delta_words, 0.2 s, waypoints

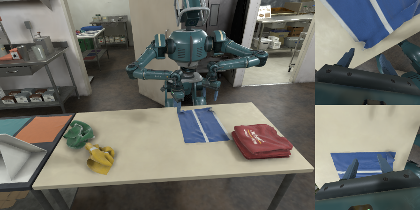R 93 608 924, 0 100 -6, -23 5 97, 56. L 327 613 1051, 0 100 -4, -70 3 71, 74. Base. Camera 1524, -3 53 85, 100 5 0

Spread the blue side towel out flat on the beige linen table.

R right 23 down 9 near 14 tipaway 1 ccw 4 L left 17 down 9 near 2 tipaway 1 ccw 8 open 8 B500500500
